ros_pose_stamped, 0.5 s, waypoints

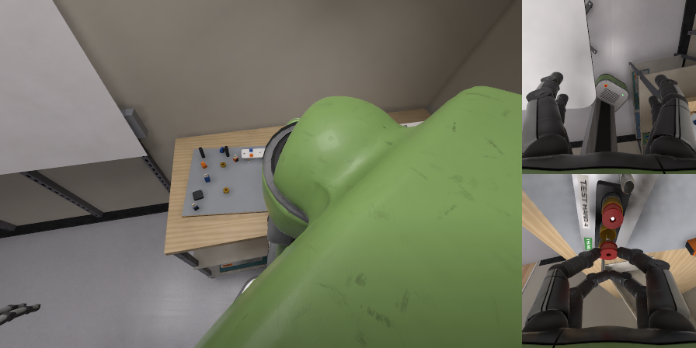R 142 -588 111, -41 -22 -88, 47 -88 0, 19, tips 19 -17 146, 18 18 146, -18 5 142, -18 -6 142. L 515 322 202, 0 0 -100, 52 -85 0, 126, tips 18 74 147, 18 -74 147, -18 -74 147, -18 74 147. Base. Head -56 55. Camera 73 -60 782, 32 -47 -82, -83 -56 0
right_pose: {position: {x: 0.1415, y: -0.5876, z: 0.1114}, orientation: {x: 0.941, y: 0.235, z: -0.235, w: 0.058}}
right_gripper: {position: 0.0194}
right_thumb: {thumb_x: 0.0187, thumb_y: -0.0174, thumb_z: 0.1460}
right_index: {index_x: 0.0184, index_y: 0.0180, index_z: 0.1461}
right_middle: {middle_x: -0.0184, middle_y: 0.0053, middle_z: 0.1418}
right_ring: {ring_x: -0.0184, ring_y: -0.0059, ring_z: 0.1419}
left_pose: {position: {x: 0.5149, y: 0.3221, z: 0.2016}, orientation: {x: 0.963, y: 0.269, z: 0.002, w: 0.001}}
left_gripper: {position: 0.1261}
left_thumb: {thumb_x: 0.0184, thumb_y: 0.0740, thumb_z: 0.1466}
left_index: {index_x: 0.0184, index_y: -0.0741, index_z: 0.1465}
left_middle: {middle_x: -0.0184, middle_y: -0.0741, middle_z: 0.1465}
left_ring: {ring_x: -0.0184, ring_y: 0.0741, ring_z: 0.1465}
base: {forward: 0.0000, left: 0.0000, turn_left: 0.000}
head: {pan: -0.978, tilt: 0.961}

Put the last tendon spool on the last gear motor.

right_pose: {position: {x: 0.1425, y: -0.5856, z: 0.0893}, orientation: {x: 0.941, y: 0.235, z: -0.235, w: 0.058}}
right_gripper: {position: 0.0044}
right_thumb: {thumb_x: 0.0187, thumb_y: -0.0002, thumb_z: 0.1390}
right_index: {index_x: 0.0184, index_y: -0.0064, index_z: 0.1359}
right_middle: {middle_x: -0.0184, middle_y: -0.0053, middle_z: 0.1359}
right_ring: {ring_x: -0.0184, ring_y: 0.0038, ring_z: 0.1366}
left_pose: {position: {x: 0.5150, y: 0.3221, z: 0.2016}, orientation: {x: 0.963, y: 0.269, z: 0.002, w: 0.001}}
base: {forward: 0.0001, left: 0.0000, turn_left: 0.000}
